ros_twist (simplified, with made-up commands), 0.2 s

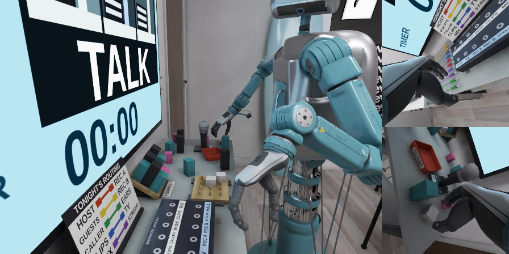R 349 -360 64, 16 -25 -95, 84 55 0, 56, tips 15 11 125, 21 82 126, 4 82 126. L 266 541 165, -14 32 -94, -92 -40 0, 58, tips 15 -10 124, 21 -83 125, 4 -84 125. Base. Camera 344 987 482, 13 -95 -27, -99 -13 -1

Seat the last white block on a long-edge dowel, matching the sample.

right_twist: {linear: {x: -0.003, y: 0.002, z: -0.101}, angular: {x: -0.02, y: -0.04, z: -0.05}}
right_gripper: {position: 0.033}
right_thumb: {thumb_x: 0.000, thumb_y: 0.036, thumb_z: 0.000}
right_index: {index_x: 0.000, index_y: -0.041, index_z: 0.000}
right_middle: {middle_x: 0.000, middle_y: -0.041, middle_z: 0.000}
left_twist: {linear: {x: 0.000, y: 0.000, z: 0.000}, angular: {x: 0.00, y: 0.00, z: 0.00}}
left_gripper: {position: 0.058}
left_thumb: {thumb_x: 0.000, thumb_y: 0.000, thumb_z: 0.000}
left_index: {index_x: 0.000, index_y: 0.000, index_z: 0.000}
left_middle: {middle_x: 0.000, middle_y: 0.000, middle_z: 0.000}
cmd_vel: {linear: {x: 0.000, y: 0.000}, angular: {z: 0.00}}
